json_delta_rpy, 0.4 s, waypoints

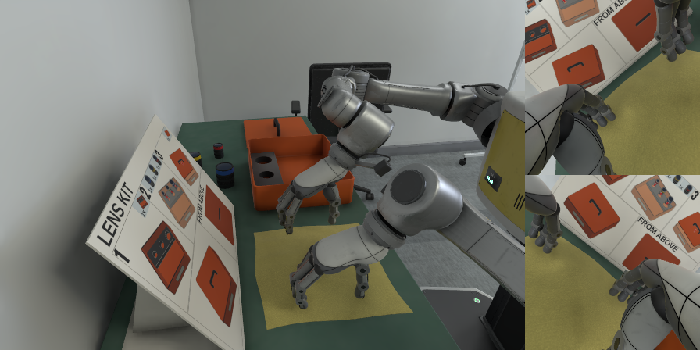R 595 126 868, 1 0 -100, 97 22 1, 83, tips 11 2 134, 25 101 136, 6 101 135, -11 102 131. L 570 286 846, 1 0 -100, -100 -8 -1, 83, tips 11 -1 134, 25 -101 135, 6 -101 135, -11 -101 131. Base. Camera 649 682 1300, 8 -87 -49, -100 -7 -3

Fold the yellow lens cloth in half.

{"right": {"position": {"x": 1.1, "y": 2.3, "z": -20.9}, "rotation": {"roll": 0.4, "pitch": -0.3, "yaw": -0.1}, "thumb": {"thumb_x": 0.0, "thumb_y": -0.7, "thumb_z": -0.3}, "index": {"index_x": 0.0, "index_y": 0.4, "index_z": -0.3}, "middle": {"middle_x": 0.0, "middle_y": -0.7, "middle_z": 0.0}, "ring": {"ring_x": -0.1, "ring_y": 0.5, "ring_z": 0.0}}, "left": {"position": {"x": -0.4, "y": -0.9, "z": 0.1}, "rotation": {"roll": 0.3, "pitch": -0.3, "yaw": 0.5}, "grip": 0.81, "thumb": {"thumb_x": -0.5, "thumb_y": 0.3, "thumb_z": -0.1}, "index": {"index_x": -0.1, "index_y": -0.1, "index_z": 0.0}, "middle": {"middle_x": 0.0, "middle_y": 0.7, "middle_z": 0.0}, "ring": {"ring_x": 0.0, "ring_y": 0.2, "ring_z": 0.0}}, "base": {"forward": 0.0, "left": -0.2, "turn_left": 0.0}}
